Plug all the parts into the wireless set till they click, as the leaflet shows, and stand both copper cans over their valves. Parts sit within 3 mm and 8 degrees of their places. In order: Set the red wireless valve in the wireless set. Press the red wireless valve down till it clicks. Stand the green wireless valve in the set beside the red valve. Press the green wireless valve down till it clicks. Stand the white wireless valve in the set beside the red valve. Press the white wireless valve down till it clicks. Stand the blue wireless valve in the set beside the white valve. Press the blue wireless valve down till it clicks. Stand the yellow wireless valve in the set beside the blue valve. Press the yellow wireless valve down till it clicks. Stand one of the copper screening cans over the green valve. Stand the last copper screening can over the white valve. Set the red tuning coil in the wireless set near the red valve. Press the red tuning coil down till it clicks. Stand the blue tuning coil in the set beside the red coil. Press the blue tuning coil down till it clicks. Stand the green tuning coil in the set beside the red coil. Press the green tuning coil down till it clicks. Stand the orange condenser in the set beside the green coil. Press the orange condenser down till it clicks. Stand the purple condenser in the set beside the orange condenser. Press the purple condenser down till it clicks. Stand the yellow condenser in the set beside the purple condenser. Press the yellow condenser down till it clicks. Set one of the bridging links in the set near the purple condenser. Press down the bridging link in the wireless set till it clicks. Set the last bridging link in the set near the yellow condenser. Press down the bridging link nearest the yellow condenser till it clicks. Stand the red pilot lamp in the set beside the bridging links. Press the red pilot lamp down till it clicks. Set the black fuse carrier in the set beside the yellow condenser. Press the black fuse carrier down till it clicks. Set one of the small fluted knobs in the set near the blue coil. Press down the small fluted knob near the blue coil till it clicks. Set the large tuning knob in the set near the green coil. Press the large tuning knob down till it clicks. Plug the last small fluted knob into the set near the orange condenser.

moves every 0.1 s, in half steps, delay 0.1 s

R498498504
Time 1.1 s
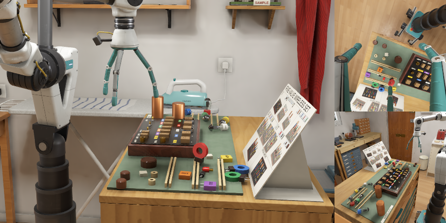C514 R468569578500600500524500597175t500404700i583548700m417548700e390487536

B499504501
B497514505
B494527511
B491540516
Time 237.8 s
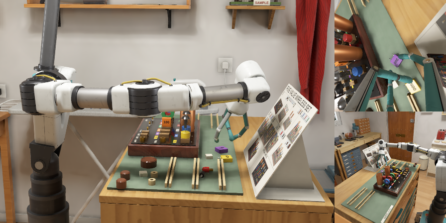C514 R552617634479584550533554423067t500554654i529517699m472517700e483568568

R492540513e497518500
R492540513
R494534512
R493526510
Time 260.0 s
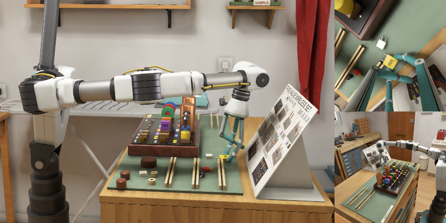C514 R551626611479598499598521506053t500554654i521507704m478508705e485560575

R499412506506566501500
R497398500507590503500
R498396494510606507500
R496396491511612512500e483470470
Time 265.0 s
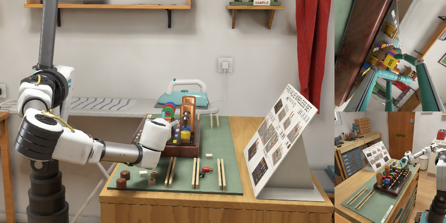C514 R498609635509519598503402519053t500554654i521507704m478507705e420580511

R498506501
R498506501
R498508501
R497508502
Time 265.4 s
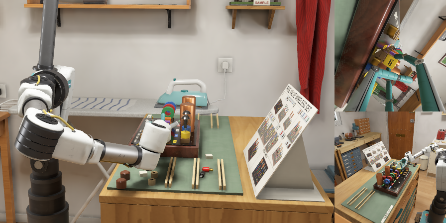C514 R498611635509519598503402519053t500554654i521507704m478507705e421580511

R497508502
hold
R500498503
hold
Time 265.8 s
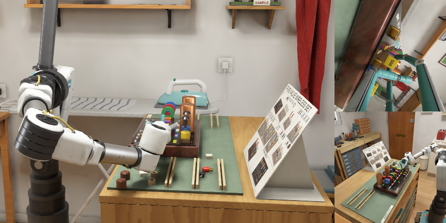C514 R498612635509519598503402519054t500554654i521509704m478509705e421580511

hold
hold
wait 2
Ri500502499m499501499
Ri513507500m492505500
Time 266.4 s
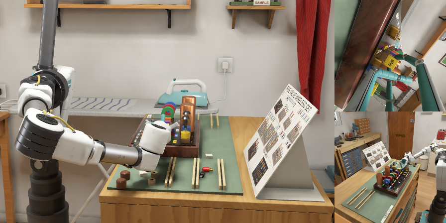C514 R498611635509519598503402519054t500554654i521509704m478509705e421580511

Ri517510499m489507500
Ri517509500m489507501
Ri501502498m499502498
Ri492498497m505500496
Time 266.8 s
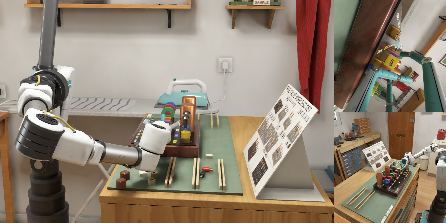C514 R498612635509519598503402519076t500554654i538519704m466516705e421580511

Ri490497497m506499495
Ri494498498
hold
Rm500501499
hold
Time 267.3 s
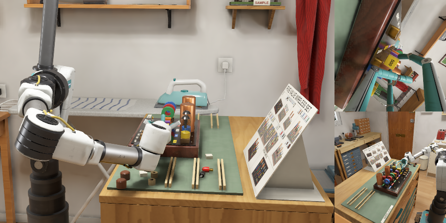C514 R498612635509519598503402519064t500554654i528515700m473515700e421580511

hold
R496486498493500497500
R495474494484500494500
R496462491467500489500
R495458489448500483500
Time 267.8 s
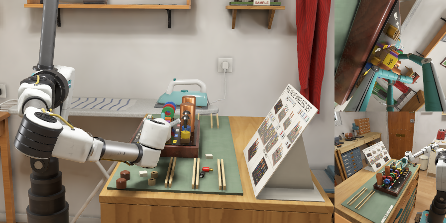C514 R498610634510524597501403524064t500554654i528515700m473516699e420579510

R493454493432498478500
R489454498421496476500
R487456507414494476500
R487460509409492477500e571362550
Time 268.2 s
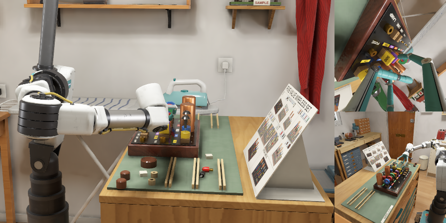C514 R496605632512555583489418556064t500554654i528515700m473516699e422567511

R486462515409488479500e581342572
R484464519408486482500
R484472522415486488500
R486482522424486491500
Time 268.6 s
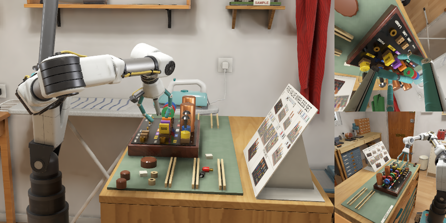C514 R494601633516587548477456587064t500554654i527515700m473516699e434543521

R490500517444488494500
R493512510460492496500
R495518504
R496518501
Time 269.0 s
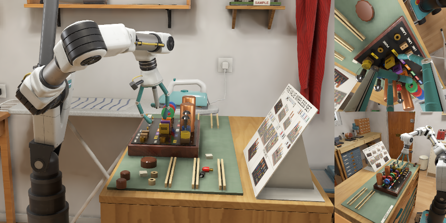C514 R493602633517597520471486595064t500554654i527515700m473516699e445525537

R497514502
R498514501
R498514504
R498514504
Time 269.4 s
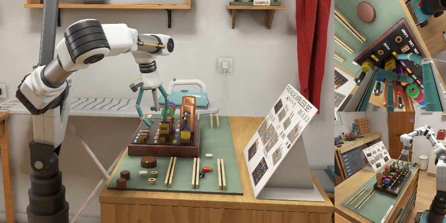C514 R493605633517597517470488595064t500554654i527515700m473516699e447524539

R498514504
R498516501
R498518501m501500501
R498522501m502500502
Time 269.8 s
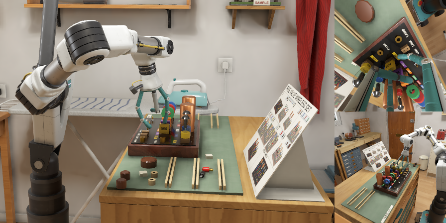C514 R493606633517597518470487595065t500554654i527515700m471516698e447525539

R498526501m504499503
R498528501m506498505
R498528501m508498505
R498528501495498506500m509497505
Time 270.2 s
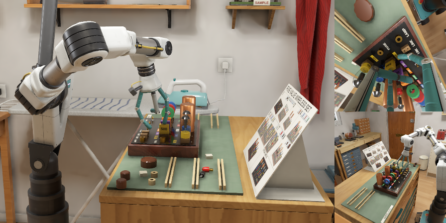C514 R493606633519596520470486594064t500554654i527515700m474515698e447526538

Rm507499505
Rm505500504
Rm503501504
Rm501503503
R496522501m499504502
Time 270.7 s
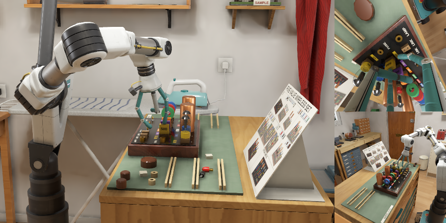C514 R493606633520596521469486594063t500554654i527515700m475514700e446526537

R496504501m497505502
R497482502m497505502e501486512
R498456504493500507500m497504501e494476512
R495444494494502505500
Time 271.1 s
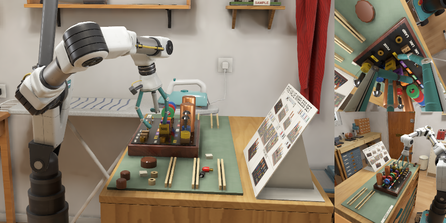C514 R493606633517597519470487594066t500554654i527515700m472519701e446526538

R490448473494502505500m501498499
R485470442495504506500m502496499
R483492408493506507500
R479508382490508510500
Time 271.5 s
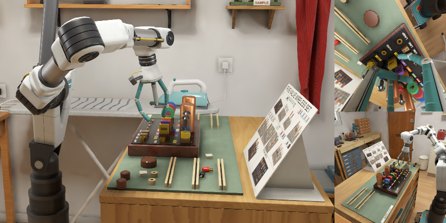C514 R492598627515598516471489595065t500554654i527515700m472517700e443523537

R476520364487510512500
R475528355486510515500e431554431
R474534354484512516500e429554435
R472538355483512514500e431558441
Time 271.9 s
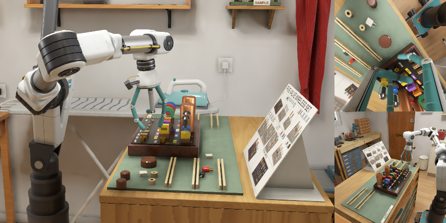C514 R488602605509599509477493597065t500554654i527515700m472516700e433531526

R474540361485510513500e434562446
R477542376487508512500e439558453
R482542400489508508500
R487544431
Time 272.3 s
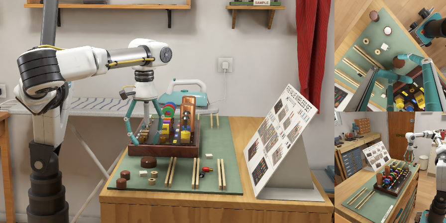C514 R483609582502600502483498598065t500554654i527515700m472516700e422540517

R492546461e482544481
R494540485e496542488
R498524497498500501500
R498510501498500501500
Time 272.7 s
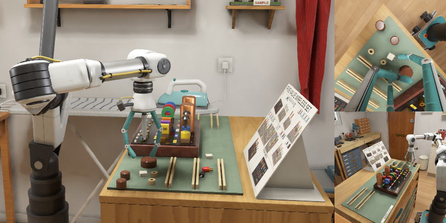C514 R482616574500600499485501599065t500554654i527515700m472516700e418546514

hold
hold
hold
Ri496498499m504497500
hold
